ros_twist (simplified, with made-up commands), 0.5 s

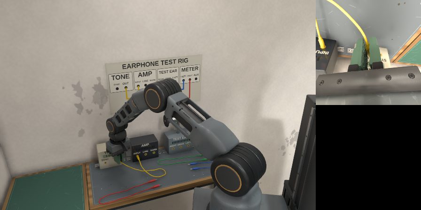R 535 -322 870, 7 -5 -100, 60 80 0, 8. Base. Camera 170 579 1526, 18 -91 -38, -98 -18 -3

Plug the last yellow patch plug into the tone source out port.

twist: {linear: {x: 0.032, y: -0.033, z: -0.076}, angular: {x: 0.00, y: 0.01, z: -0.78}}
gripper: {position: 0.000}
cmd_vel: {linear: {x: 0.000, y: 0.000}, angular: {z: 0.000}}
